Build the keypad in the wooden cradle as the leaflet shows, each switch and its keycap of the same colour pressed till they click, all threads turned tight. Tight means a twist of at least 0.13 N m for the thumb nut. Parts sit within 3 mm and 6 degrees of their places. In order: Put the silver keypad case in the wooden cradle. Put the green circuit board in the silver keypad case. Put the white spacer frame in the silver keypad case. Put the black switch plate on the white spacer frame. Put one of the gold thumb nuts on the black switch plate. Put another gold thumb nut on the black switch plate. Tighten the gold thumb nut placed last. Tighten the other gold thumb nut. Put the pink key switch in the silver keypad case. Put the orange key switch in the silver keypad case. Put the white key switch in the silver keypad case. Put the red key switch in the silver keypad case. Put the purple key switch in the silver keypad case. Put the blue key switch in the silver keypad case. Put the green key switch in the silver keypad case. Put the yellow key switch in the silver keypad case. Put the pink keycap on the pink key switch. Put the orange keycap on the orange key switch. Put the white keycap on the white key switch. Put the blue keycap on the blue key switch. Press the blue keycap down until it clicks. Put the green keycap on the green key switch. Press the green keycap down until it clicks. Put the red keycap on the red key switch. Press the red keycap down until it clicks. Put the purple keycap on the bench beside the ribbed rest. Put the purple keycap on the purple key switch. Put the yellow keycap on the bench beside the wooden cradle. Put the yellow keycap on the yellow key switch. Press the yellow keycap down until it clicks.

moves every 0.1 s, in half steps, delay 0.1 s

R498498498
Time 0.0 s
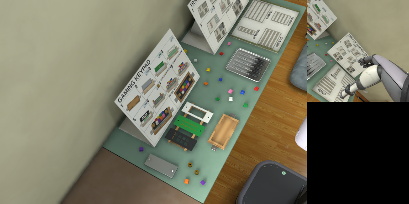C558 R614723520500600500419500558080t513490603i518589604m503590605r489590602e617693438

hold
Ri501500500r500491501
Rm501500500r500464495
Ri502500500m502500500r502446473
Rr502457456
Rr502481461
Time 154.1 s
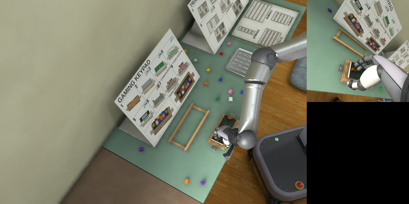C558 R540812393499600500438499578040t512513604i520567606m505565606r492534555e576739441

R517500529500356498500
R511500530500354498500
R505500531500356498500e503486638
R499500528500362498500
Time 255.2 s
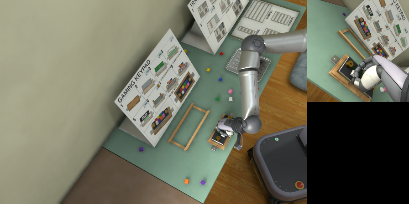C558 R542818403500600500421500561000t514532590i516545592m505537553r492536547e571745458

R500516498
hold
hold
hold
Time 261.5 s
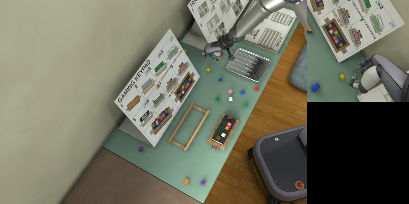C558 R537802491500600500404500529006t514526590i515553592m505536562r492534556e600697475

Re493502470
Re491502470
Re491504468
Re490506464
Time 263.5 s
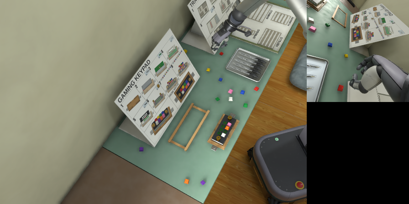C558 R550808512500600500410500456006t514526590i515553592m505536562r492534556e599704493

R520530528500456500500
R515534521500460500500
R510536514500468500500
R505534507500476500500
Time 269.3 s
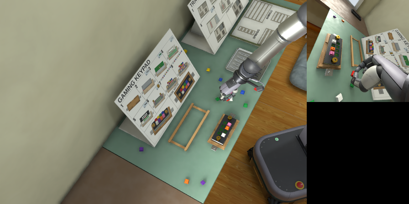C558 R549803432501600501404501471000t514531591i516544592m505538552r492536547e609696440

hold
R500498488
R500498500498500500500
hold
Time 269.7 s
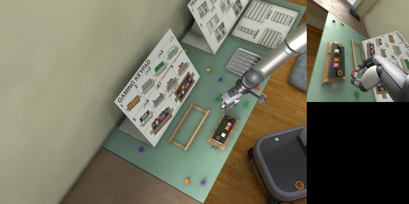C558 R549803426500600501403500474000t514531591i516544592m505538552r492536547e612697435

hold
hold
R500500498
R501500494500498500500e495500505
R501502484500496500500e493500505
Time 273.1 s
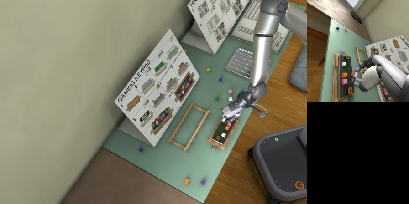C558 R548805412500600500403500476000t514531591i516544592m505538552r492536547e585710471

B503516482
R503498494502502500500 B505527470
B507536460
B508544450
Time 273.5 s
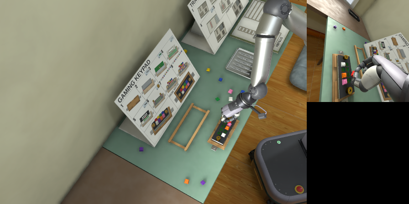C558 R548805411500600500401500485000t514531591i516544592m505538552r492536547e589710466

R500500498500500500500 B510550442
B512556435
B513561429
B514565425
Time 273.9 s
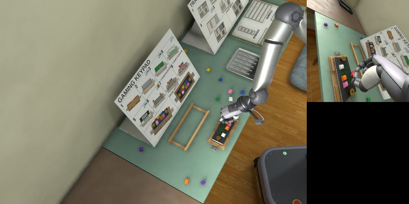C558 R546805410500600500400500504000t514532591i516544592m505538552r492536547e597710457

B515567423
B515567422
R498500500 B515566423
B514564426
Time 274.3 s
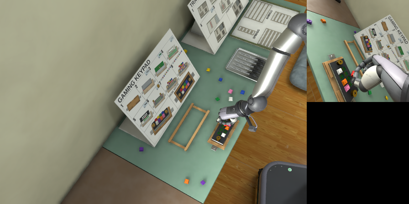C558 R544805408500600500403500524000t514532591i516544592m505538552r492536547e603710446

B513561430
B512556435
B511550442
B509542451
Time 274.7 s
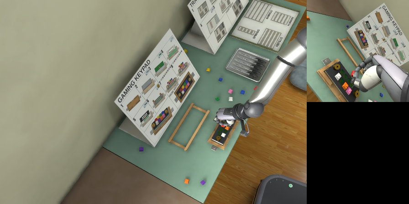C558 R540805408500600500411500546000t514532591i516544592m505538552r492536547e607710429

B506534460
B504525471
B503516482
B501507492
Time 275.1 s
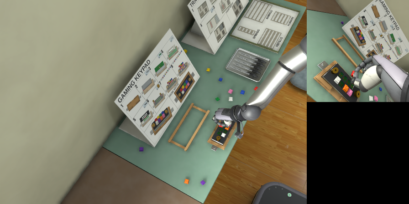C558 R539805408500600500416500554000t514532591i516544592m505538552r492536547e608710423

hold
hold
hold
hold
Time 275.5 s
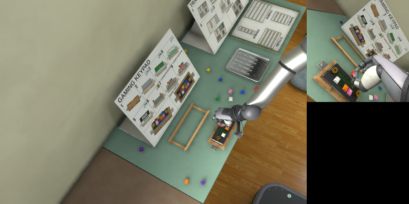C558 R540805408500600500416500554000t514532591i516544592m505538552r492536547e608710423

hold
R498510489
R495524483
R493538481500498500500
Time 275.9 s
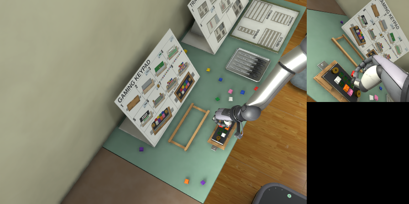C558 R539807407500600500416500554000t514532591i516544592m505538552r492536547e606711423

R494544485
R497538491
R501528496
R500514498
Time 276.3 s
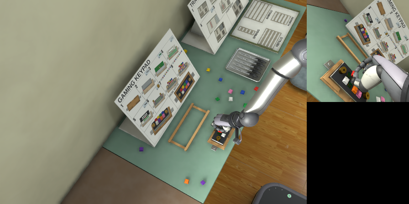C558 R538813405500600500415500553000t514532591i516544592m505538552r492536547e602715423

hold
hold
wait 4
R498502498500516500500
R495504495500528500500
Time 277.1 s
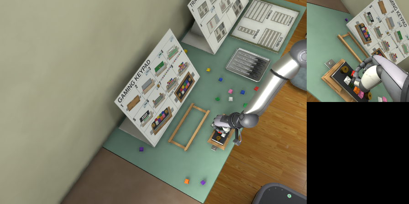C558 R538814405500600500415500553000t514532591i516544592m505538552r492536547e601716423

R495502495500526500500
R497500495
R500502498502506500500
R500508500
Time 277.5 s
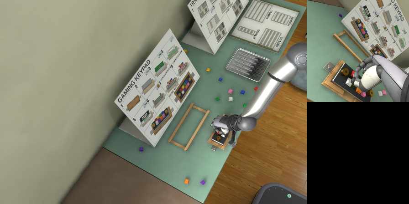C558 R538815405500600500423500564000t514532591i516544592m505538552r492536547e598717421

R500510500
hold
R500506498
hold
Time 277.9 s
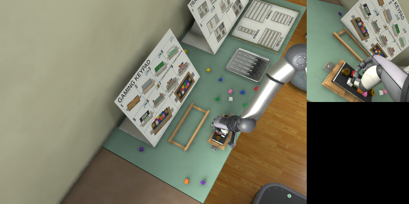C558 R538817405500600500424500565000t514532591i516544592m505538552r492536547e597718420

R500502498
hold
hold
R500502498
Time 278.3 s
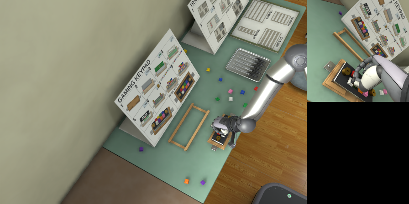C558 R538817405500600500424500565000t514532591i516544592m505538552r492536547e597718420

R500506498
R500510498
R500512498
R500514498
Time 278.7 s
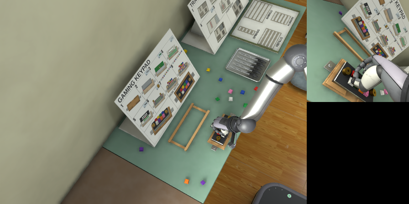C558 R538818405500600500424499565000t514531590i516544592m505538552r492536547e597719420

R500516498
Rt502506498i501493496r500501500
R502514498498500498500
hold
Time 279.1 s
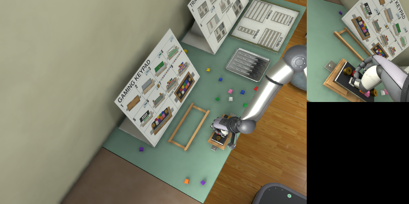C558 R537818405499600501424499565000t513531589i516544591m505538552r492536546e596719420

hold
R502506498t502505499i501495497
R502500498t500502500i500498499
R500490498t500499500i500501500
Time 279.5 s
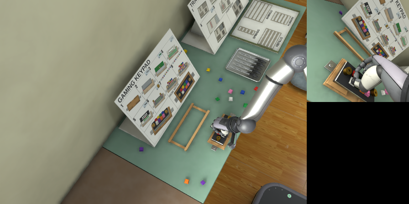C558 R538818405500600500424500565000t513531590i516544591m505538552r492537547e597719421

R500480498t500497500i500502500
R501464496t500496500i500504500
R499456492500496500500t500495500i499508500m500499503r500499503
R493458481500486500500t501497500m500498506r500499504
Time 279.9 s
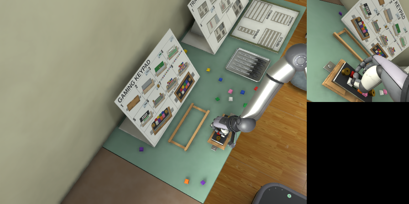C558 R538815405500600500424500565001t513529590i516547591m505538553r492537547e599716420

R487464467500472500500m500498506r500499504
R481472454502462500500t501499501m500499506r500499505e507490497
R479482446500458500500m500500504e499496494
R478490441500456500500r500499504e491500490
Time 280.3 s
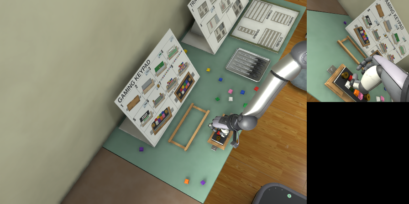C558 R535809399500600500414500551005t514526590i515553591m506536560r492535552e600713419

R476496439500456500500m500501502e486502487
R476498439500456500500
R476500439500456500500
R476500439500456500500
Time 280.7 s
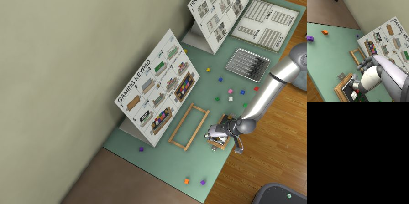C558 R531808389501600500403500526006t515526591i515553591m506537562r492534555e598713416

R478498437500456502500
R478498439500456502500
R478498439500456500500
R476498439500456500500
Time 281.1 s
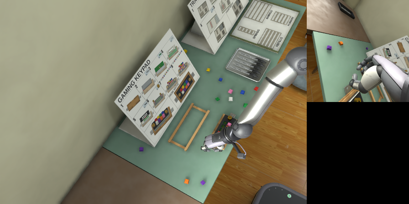C558 R527808380500600501400500503006t515526591i515553591m506537562r492534555e595714413

R476500439500456500500
R476500439498456500500e477496447
R476500439498456500500e477498447
R476502439500456502500e475522479
